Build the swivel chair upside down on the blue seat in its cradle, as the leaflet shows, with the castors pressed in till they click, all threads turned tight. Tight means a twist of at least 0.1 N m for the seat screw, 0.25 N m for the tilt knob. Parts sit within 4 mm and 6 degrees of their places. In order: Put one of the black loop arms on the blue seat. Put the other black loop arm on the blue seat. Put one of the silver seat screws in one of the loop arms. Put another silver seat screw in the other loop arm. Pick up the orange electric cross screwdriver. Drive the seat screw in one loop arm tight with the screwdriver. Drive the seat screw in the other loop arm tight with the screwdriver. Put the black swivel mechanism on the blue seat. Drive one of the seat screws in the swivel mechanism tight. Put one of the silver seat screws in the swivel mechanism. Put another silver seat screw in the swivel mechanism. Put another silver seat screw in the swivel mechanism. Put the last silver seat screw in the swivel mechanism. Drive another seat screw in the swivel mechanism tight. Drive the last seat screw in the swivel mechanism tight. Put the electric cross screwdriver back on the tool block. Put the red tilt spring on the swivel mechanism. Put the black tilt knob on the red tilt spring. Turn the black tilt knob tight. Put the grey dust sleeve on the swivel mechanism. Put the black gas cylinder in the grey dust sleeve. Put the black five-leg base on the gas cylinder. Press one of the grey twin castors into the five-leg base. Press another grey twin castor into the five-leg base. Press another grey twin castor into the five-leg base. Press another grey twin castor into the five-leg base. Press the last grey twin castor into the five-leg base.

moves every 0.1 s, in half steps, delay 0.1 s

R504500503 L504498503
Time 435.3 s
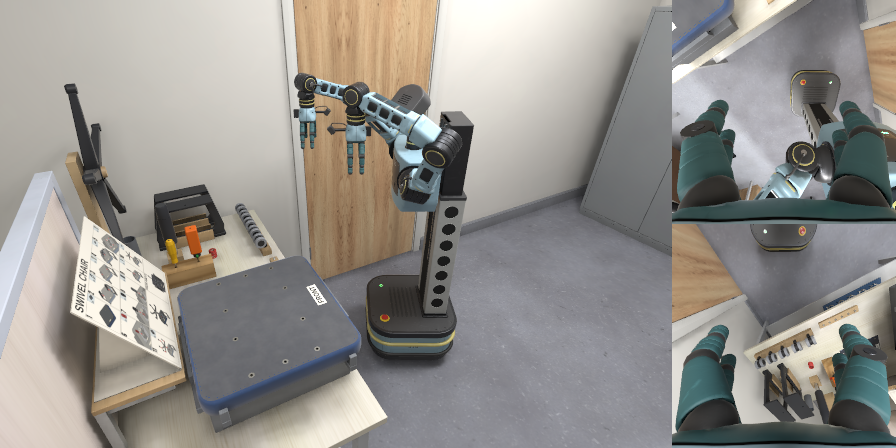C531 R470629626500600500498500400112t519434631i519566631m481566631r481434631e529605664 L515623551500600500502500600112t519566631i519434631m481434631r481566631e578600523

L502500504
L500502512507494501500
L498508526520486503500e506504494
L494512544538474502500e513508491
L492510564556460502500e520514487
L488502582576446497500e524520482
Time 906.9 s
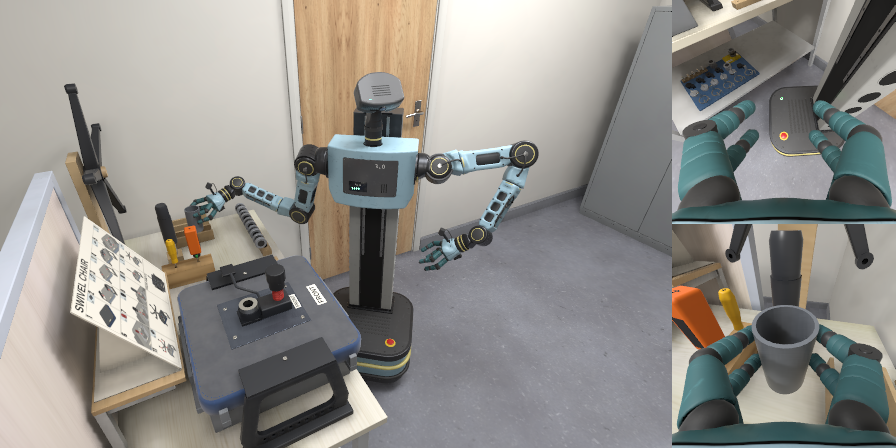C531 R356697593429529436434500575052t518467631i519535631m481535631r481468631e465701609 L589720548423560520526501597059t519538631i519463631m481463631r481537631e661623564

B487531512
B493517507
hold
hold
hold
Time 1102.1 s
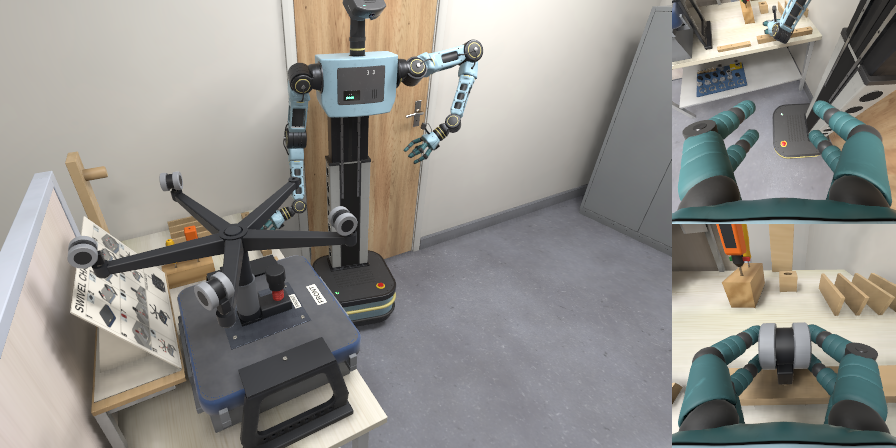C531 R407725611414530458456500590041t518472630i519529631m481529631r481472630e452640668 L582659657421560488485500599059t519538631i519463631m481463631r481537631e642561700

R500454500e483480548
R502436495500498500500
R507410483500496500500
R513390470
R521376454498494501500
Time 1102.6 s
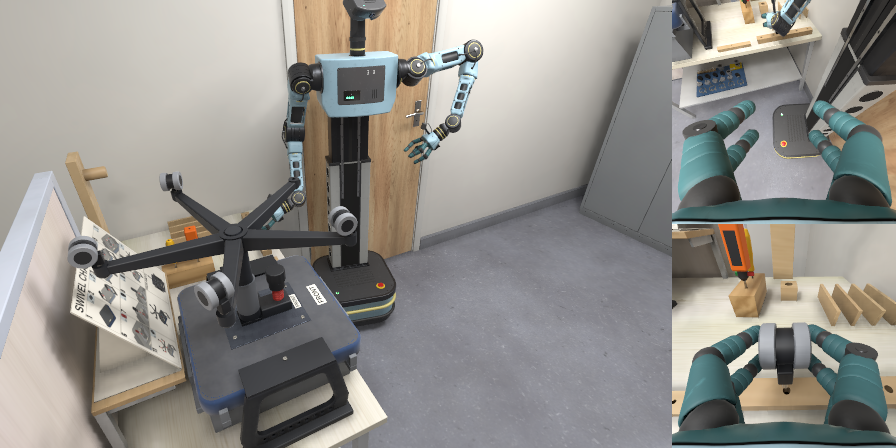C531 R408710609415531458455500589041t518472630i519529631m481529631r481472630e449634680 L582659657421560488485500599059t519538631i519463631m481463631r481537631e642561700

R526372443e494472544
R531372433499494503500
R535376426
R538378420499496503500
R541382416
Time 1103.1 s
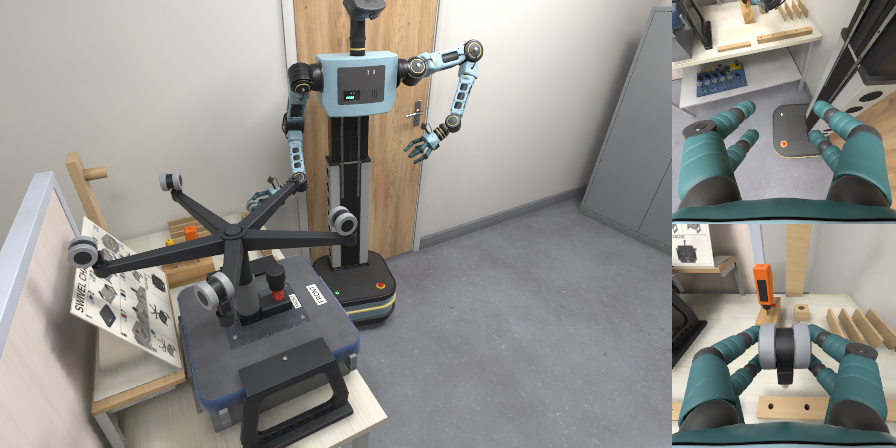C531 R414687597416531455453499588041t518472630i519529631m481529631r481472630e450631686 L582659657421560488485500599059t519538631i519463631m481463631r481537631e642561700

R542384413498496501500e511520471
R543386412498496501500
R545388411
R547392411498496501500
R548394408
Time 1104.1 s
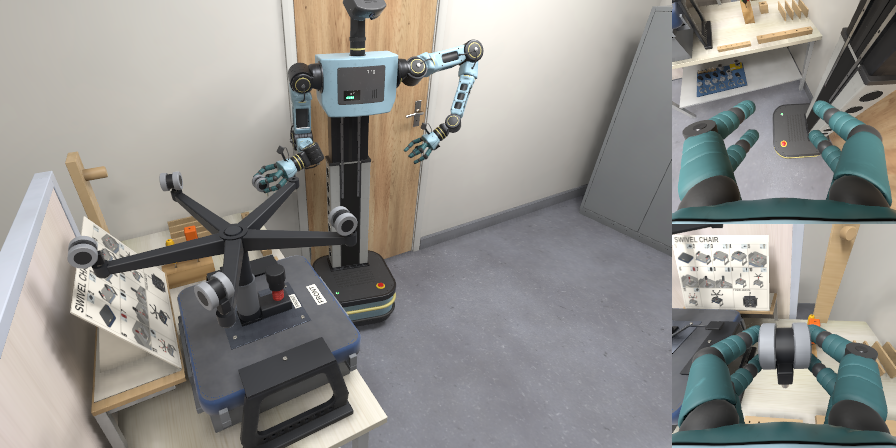C531 R435640557418530452449500586041t518472630i519529631m481529631r481472630e462643656 L582659656421560488485500599059t519538631i519463631m481463631r481537631e642561700

R554402402498498501500
R555404401
R557406400498498501500
R557408400498496501500
R558410398
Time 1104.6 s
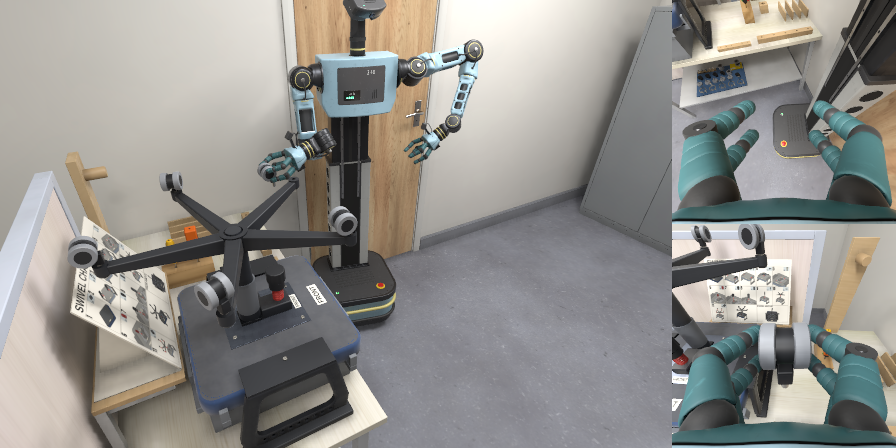C531 R446621536418529451449499586041t518472630i519529631m481529631r481472630e472639629 L582659656421560488485500599059t519538631i519463631m481463631r481537631e642561700

R558412398498496501500e540438382
R560416397498498501500e539428388
R560420397496498502500e538418395
R556430403496498502500e536416407
R550442413496498502500
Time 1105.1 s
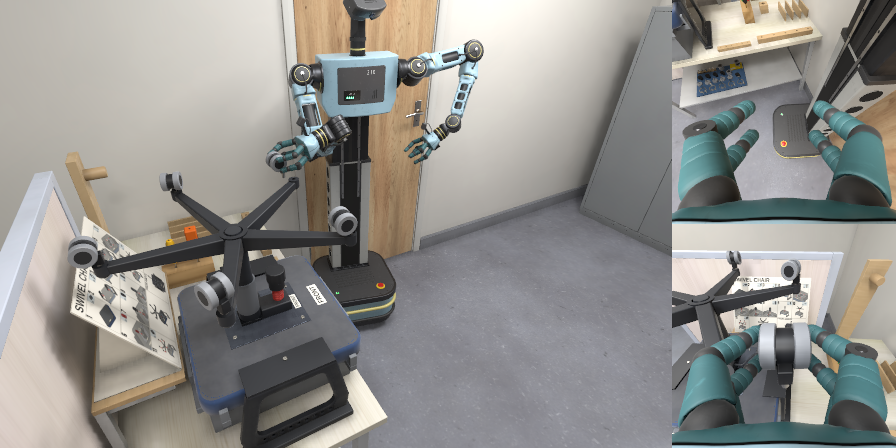C531 R458605517417528451449499586041t518472630i519529631m481529631r481472630e481624606 L582659656421560488485500599059t519538631i519463631m481463631r481537631e642561700

R540464432496498502500
R529482450496498502500
R516494471
hold
hold
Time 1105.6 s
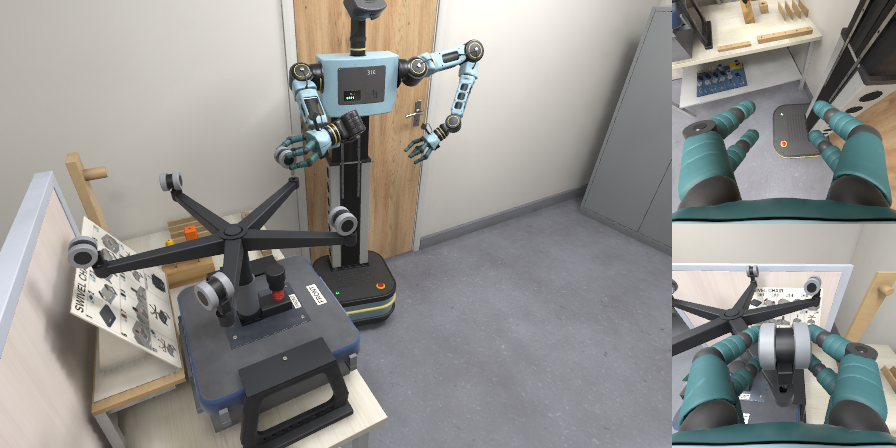C531 R465599504417526451449500586041t518472630i519529631m481529631r481472630e484614598 L582659656421560488485500599059t519538631i519463631m481463631r481537631e642561700

hold
hold
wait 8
R496498505
hold
R496498505
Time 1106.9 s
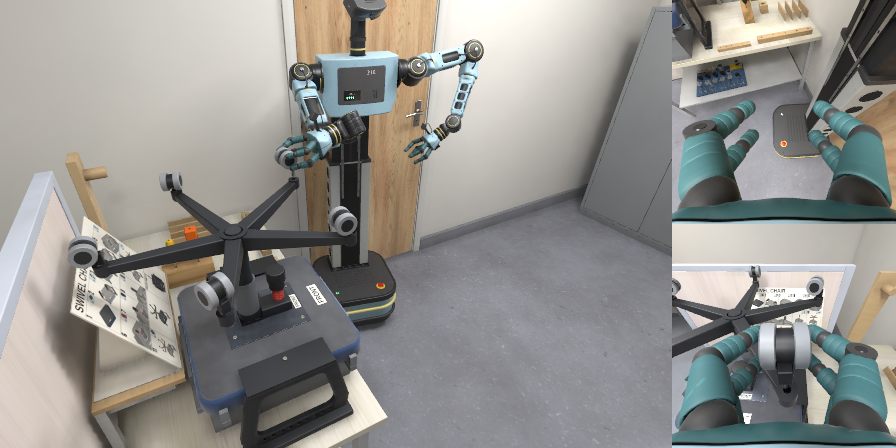C531 R465599504417526450448500586041t518472630i519529631m481529631r481472630e484615598 L582659656421560488485500599059t519538631i519463631m481463631r481537631e642561700

hold
hold
R496506505
R497512506502500499500t500527490r500540481
R497516506
R497516506
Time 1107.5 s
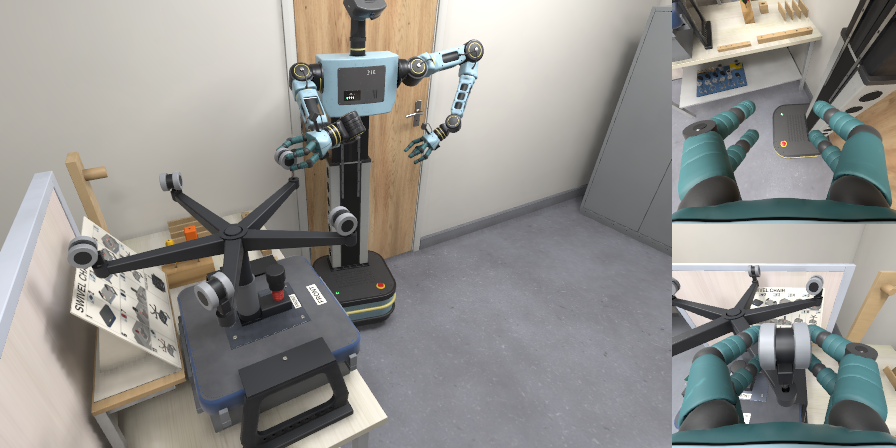C531 R465601505417526450448500586041t518472630i519529631m481529631r481472630e484616599 L582659656421560488485500599059t519538631i519463631m481463631r481537631e642561700

R497514504
R497514504
R497514504
R497516504
R496518502
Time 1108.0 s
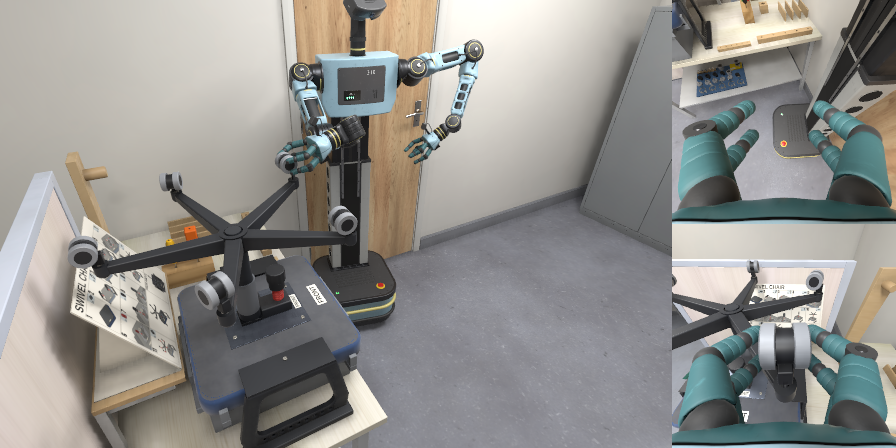C531 R465604505417526450448500586041t518472630i519529631m481529631r481472630e484617600 L582659656421560488485500599059t519538631i519463631m481463631r481537631e642561700

R497520504
R498522505498500501500
R500520509495500503500
R504520511495500503500
R505520513493500504500
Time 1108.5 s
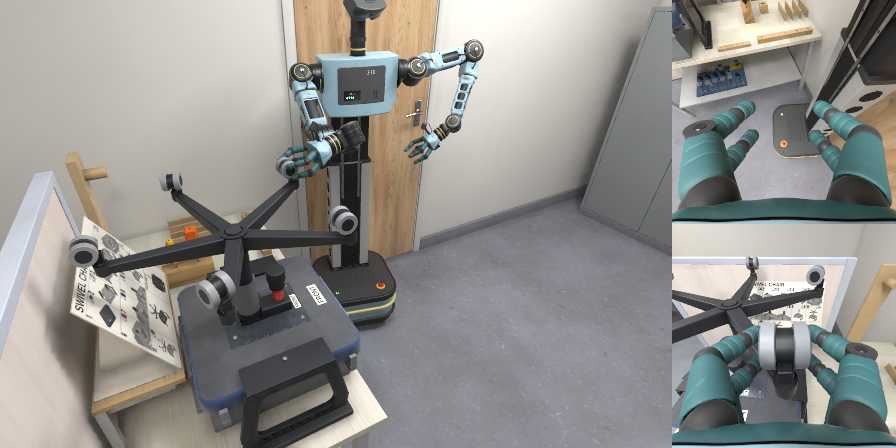C531 R465608506417525450448500586041t518472630i519529631m481529631r481472630e484619601 L582659656421560488485500599059t519538631i519463631m481463631r481537631e642561700

R504522511493500504500
R501522511493500504500
R500520509
R499518507496500502500
hold
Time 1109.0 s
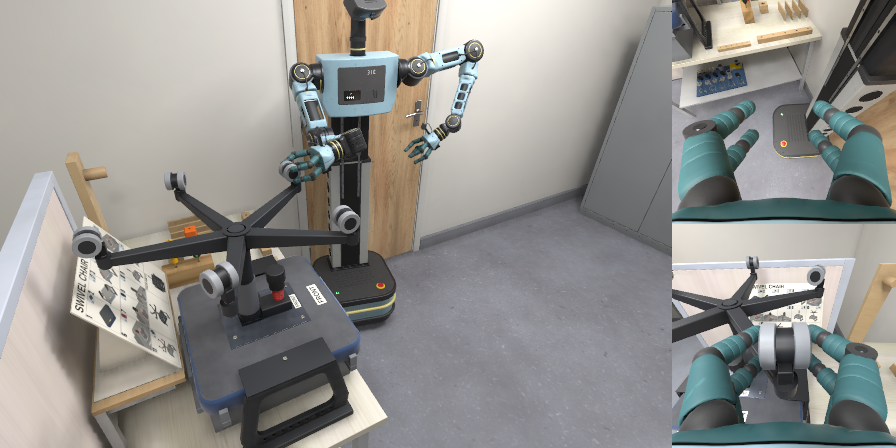C531 R467611508417521449448503585041t518472630i519529631m481529631r481472630e483622604 L582659657421560488485500599059t519538631i519463631m481463631r481537631e642561700

R496512502
hold
hold
R496512500
R496514500
R496516500
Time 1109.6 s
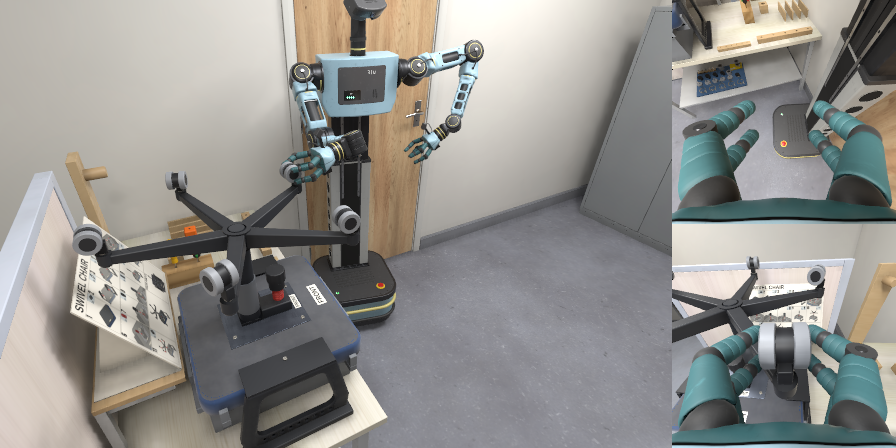C531 R467612509417520449448503585041t518472630i519529631m481529631r481472630e483622604 L582659657421560487485500599059t519538631i519463631m481463631r481537631e642561700

R495520498
R495522498
R495522498
R495522498
hold
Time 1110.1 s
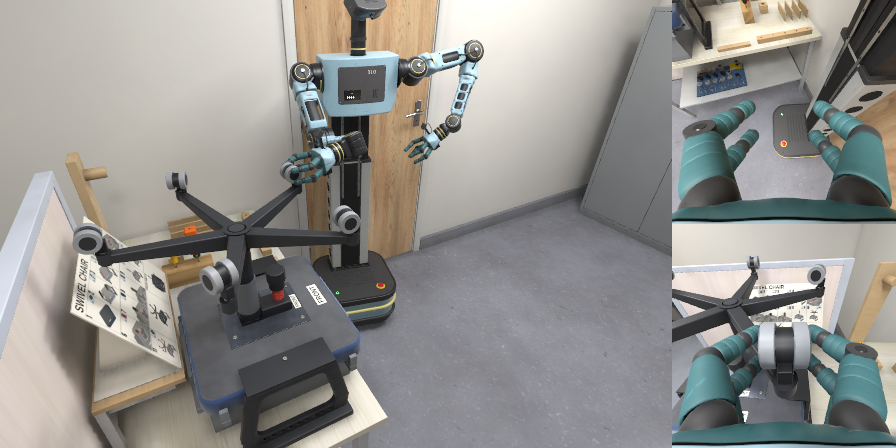C531 R467613509417519448448504585041t519472630i519529631m481529631r481472630e483622604 L582659657421560487485501599059t519538631i519463631m481463631r481537631e642561700

hold
hold
R494520497
R494522497
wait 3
R494512497
R494504497
R493496495
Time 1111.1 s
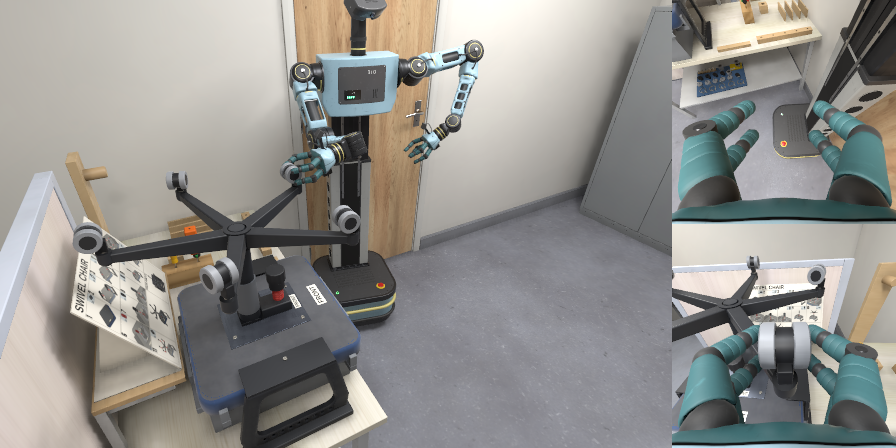C531 R467613509417519448448504585041t519472630i519529631m481529631r481472630e483622604 L582659657421560487485501599059t519538631i519463631m481463631r481537631e642561700

R493488492504500498500e497492490
R492480490505500497500
R491476487509500495500
R489474488509500495500
R490476490507500496500
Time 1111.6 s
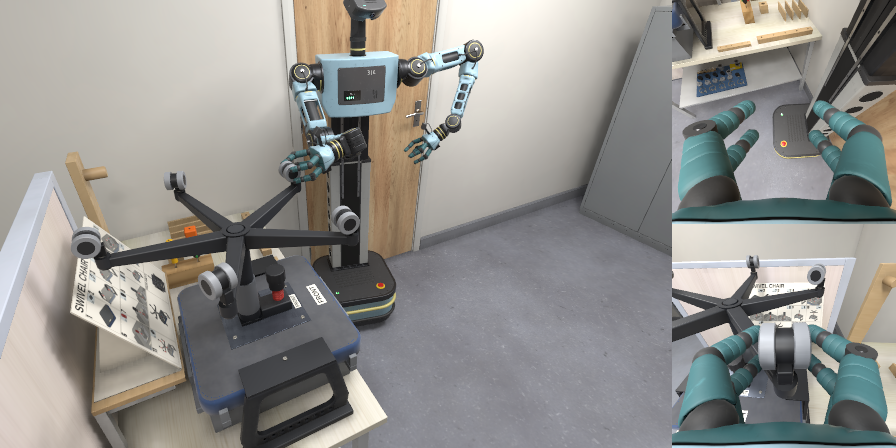C531 R466610507417523449448501586041t518472630i519529631m481529631r481472630e483620602 L582659656421560488485500599059t519538631i519463631m481463631r481537631e642561700

R491480491505500497500
R491480491504500498500
R494480494504500498500
R495480496504500498500
hold
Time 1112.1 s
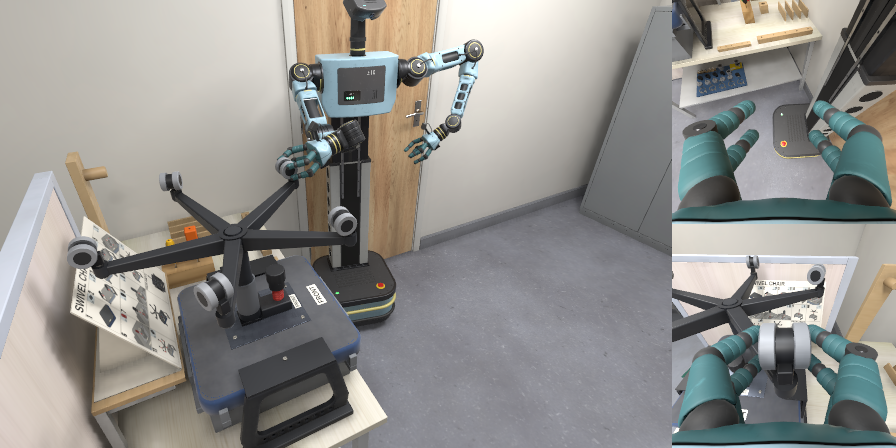C531 R465606504418527451448499586041t518472630i519529631m481529631r481472630e484616599 L582659656421560488485500599059t519538631i519463631m481463631r481537631e642561700

hold
hold
hold
R497496504
hold
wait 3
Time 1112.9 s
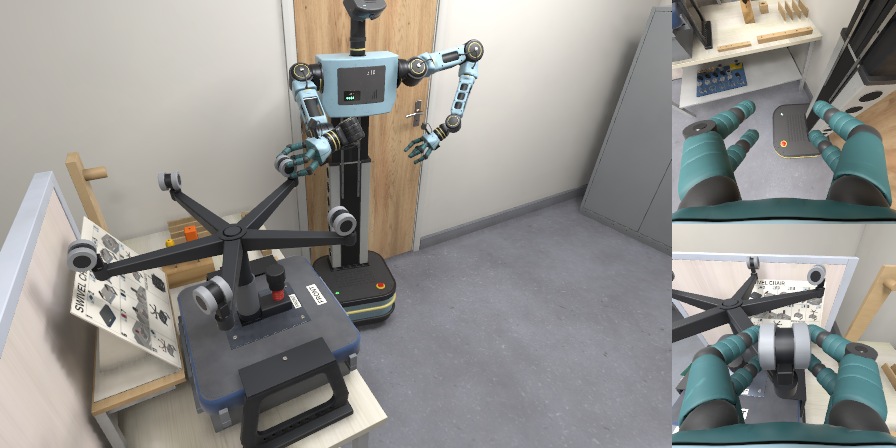C531 R464605504418529451448498586041t518472630i519529631m481529631r481472630e484616599 L582659656421560488485500599059t519538631i519463631m481463631r481537631e642561700

hold
R498496505
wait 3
R501508511495500503500t500515496i500477493m500477493r500522493
R503516514491500505500t500501500i500501500m500501500r500501500
R504518516t500498500i500502500m500502500r500498500
R502516512t500496500i500504500m500504500r500496500
Rt500491500i500508500m500508500r500490500
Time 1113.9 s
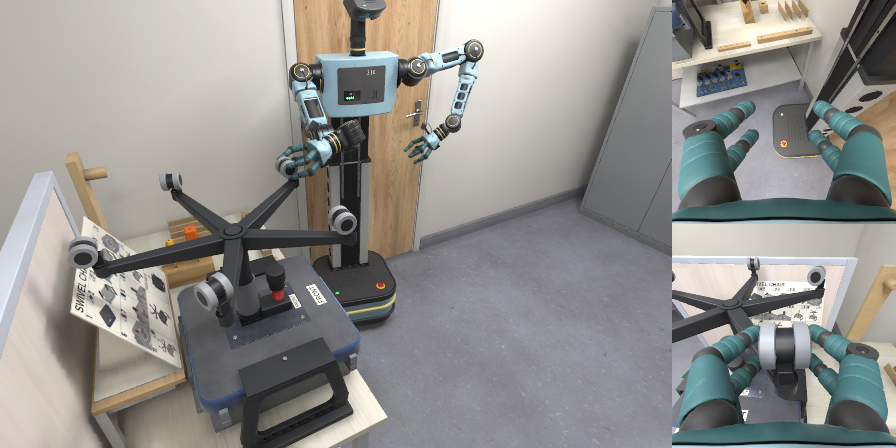C531 R465607506417525450448500586046t518470630i519532631m481532631r481470631e484618601 L582659656421560488485500599059t519538631i519463631m481463631r481537631e642561700

Rt500490500i500508500m500508500r500489500
Rt500494500i500505500m500505500r500493500
R496502502t500498501
hold
hold
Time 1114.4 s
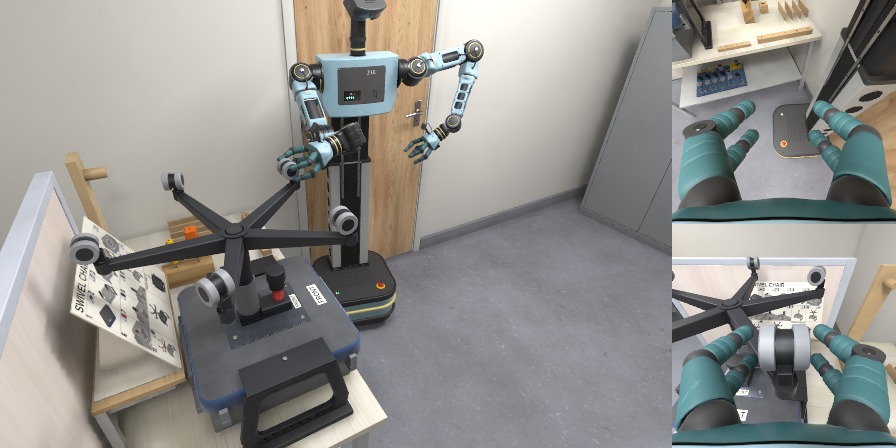C531 R465608506417525450448500586061t518461631i519539631m481539631r481461631e484619601 L582659656421560488485500599059t519538631i519463631m481463631r481537631e642561700

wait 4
R497500499
hold
hold
R496500502
hold
hold
R514490513
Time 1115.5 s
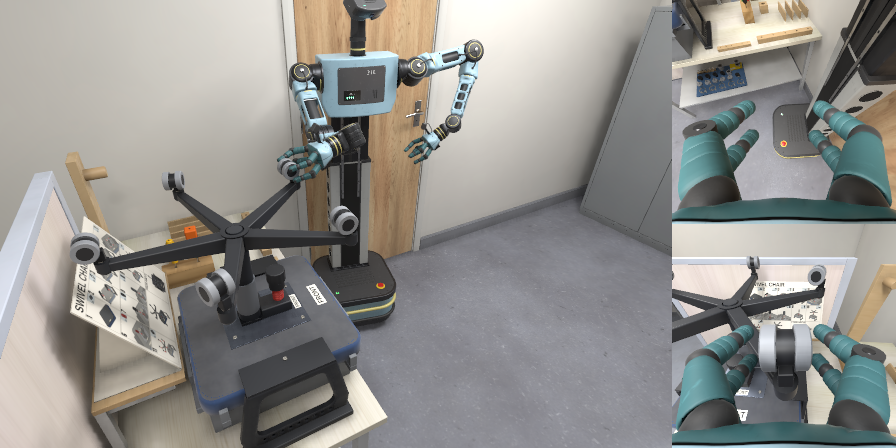C531 R465608506417525450448500586061t518461631i519539631m481539631r481461631e484619601 L582659656421560488485500599059t519538631i519463631m481463631r481537631e642561700

R529480523
R544472531
R550466534
R557456537e527488503
R561448540
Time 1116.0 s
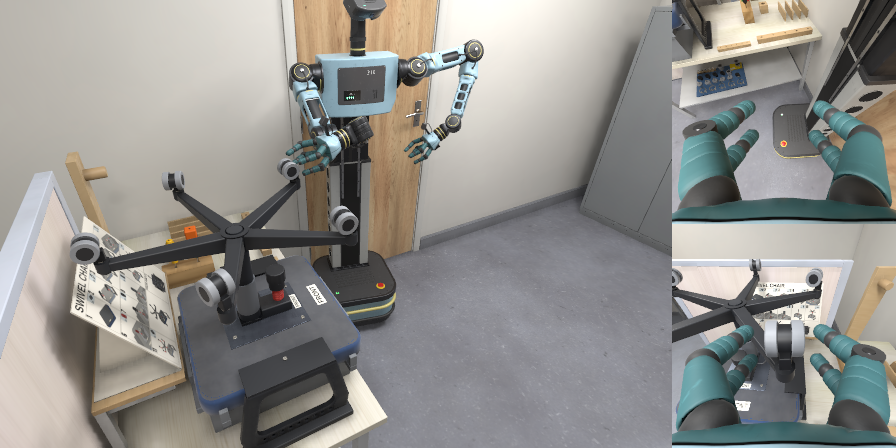C531 R474603511417525450448500585061t518461631i519539631m481539631r481461631e488618603 L582659656421560488485500599059t519538631i519463631m481463631r481537631e642561700

R561444540
R557446537
R547456531
R531468524
R517480514
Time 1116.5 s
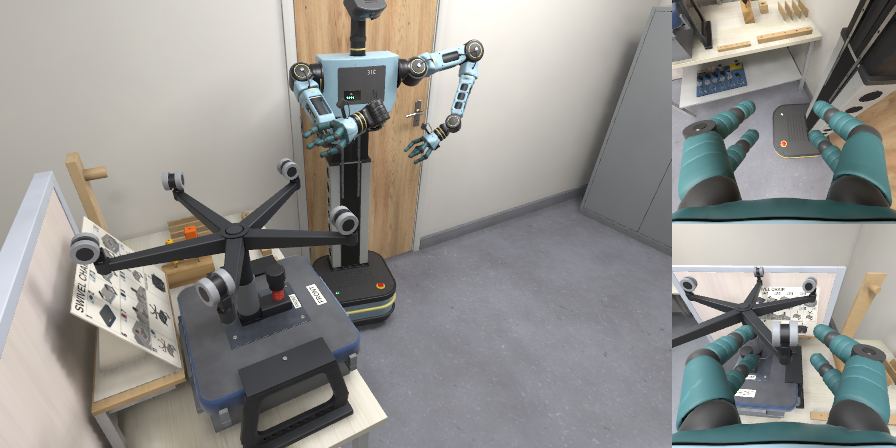C531 R486593518417525450448500585061t518461631i519539631m481539631r481461631e495615603 L582659656421560488485500599059t519538631i519463631m481463631r481537631e642561700

R504490507
hold
hold
hold
hold
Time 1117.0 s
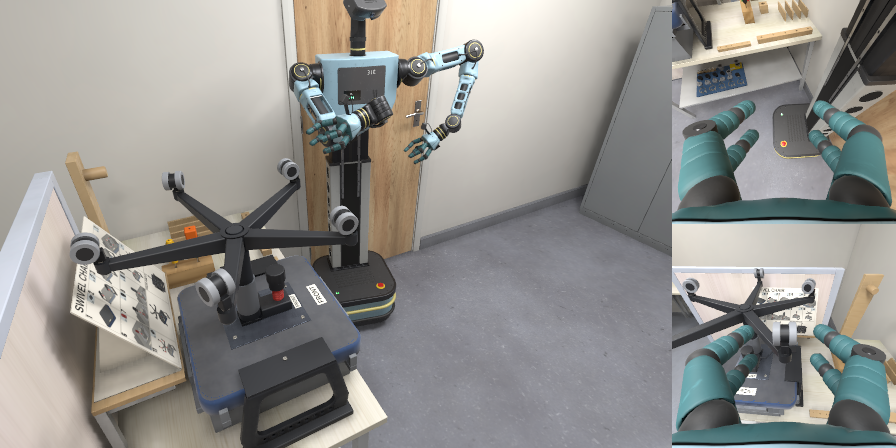C531 R487592519417525450448500586061t518461631i519539631m481539631r481461631e495614603 L582659656421560488485500599059t519538631i519463631m481463631r481537631e642561700

hold
hold
hold
hold
hold
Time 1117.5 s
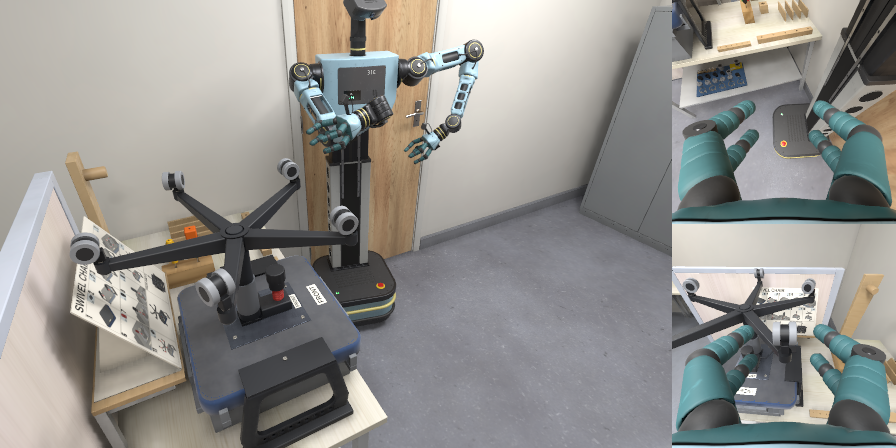C531 R487592519417525450448500586061t518461631i519539631m481539631r481461631e495614603 L582659656421560488485500599059t519538631i519463631m481463631r481537631e642561700

done
